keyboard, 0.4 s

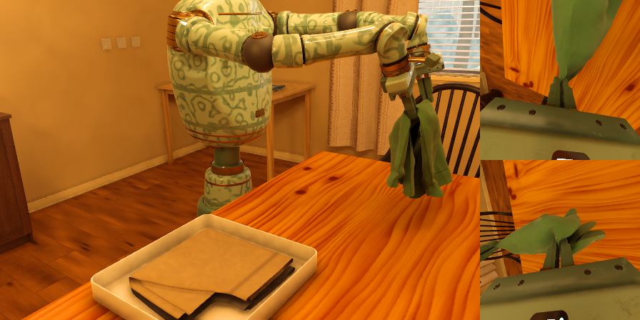R 426 237 1028, 43 89 14, -43 34 -84, 5. L 542 239 1209, 24 95 -17, -79 30 54, 3. Base. Camera 1332, -1 32 95, 100 3 0

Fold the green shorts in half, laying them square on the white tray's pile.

R> x1 B -7 -41 -0.2
